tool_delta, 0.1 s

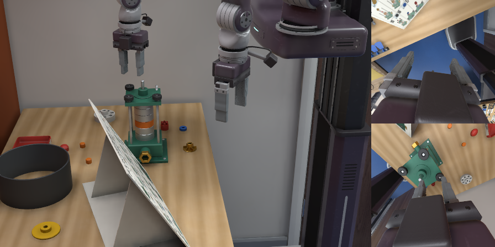R -166 580 1569, 0 100 0, -94 0 35, 42. L 106 541 1196, 0 100 0, 50 0 87, 94. Base. Camera 855, 0 44 90, 100 1 0

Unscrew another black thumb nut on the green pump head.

R545490504501500517500 L500500500500500500500 B500500500
